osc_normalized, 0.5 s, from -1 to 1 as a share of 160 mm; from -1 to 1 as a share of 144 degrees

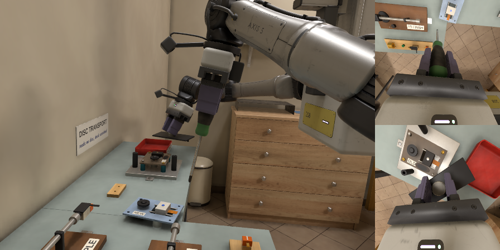R 537 -160 126, 40 26 -88, 53 -85 -1, 31. L 431 289 279, 17 0 -99, -17 -99 -3, 29. Base. Camera 461 836 350, 1 -98 -20, -100 -3 5

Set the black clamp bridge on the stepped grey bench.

[-0.196, -0.561, -0.153, -0.006, -0.019, -0.184, 0.99, 0.000, 0.000, 0.000, 0.000, 0.000, 0.000, 0.99, 0.000, 0.000, 0.000]
